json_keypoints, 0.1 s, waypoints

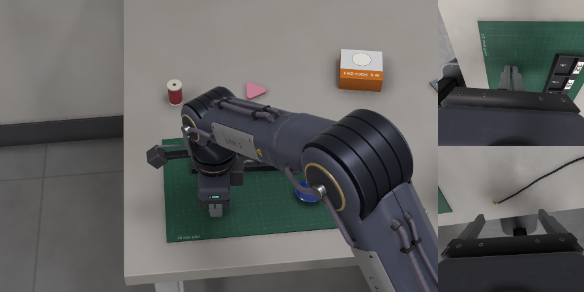R 441 61 133, 0 0 -100, 0 -100 0, 110. L 451 498 12, 0 0 -100, 100 -2 0, 4. Camera -237 492 987, 64 0 -77, -3 -100 -2
{"right": {"points": [441.7, 60.7, 252.6, 441.4, 125.5, 132.5, 441.5, -4.5, 132.8]}, "left": {"points": [451.4, 497.6, 132.0, 463.2, 497.4, 12.0, 439.7, 497.9, 12.0]}}

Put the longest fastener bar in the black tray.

{"right": {"points": [441.5, 61.0, 252.8, 441.3, 125.9, 132.7, 441.5, -4.1, 132.9]}, "left": {"points": [450.8, 496.9, 145.7, 461.4, 496.9, 25.8, 441.1, 497.3, 25.7]}}
